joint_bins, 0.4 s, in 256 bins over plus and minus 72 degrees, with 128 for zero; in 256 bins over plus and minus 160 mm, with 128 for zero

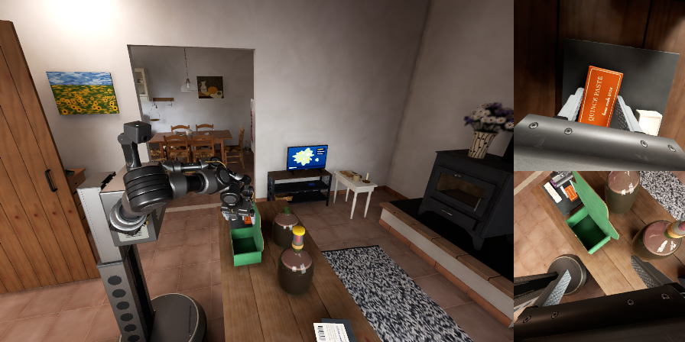R joints -30 136 36 117 -35 29 104, 503 -260 385, 22 41 -88, 88 -47 0, 110. L joints 87 21 -124 55 -51 27 34, 638 262 26, -3 -21 -98, -99 14 0, 55. Torso joints 746. Base. Camera 383 -1056 930, 22 90 -37, 97 -24 0

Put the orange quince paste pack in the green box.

128 128 128 128 128 128 128 255 134 130 125 135 129 129 133 123 128 128 128 128
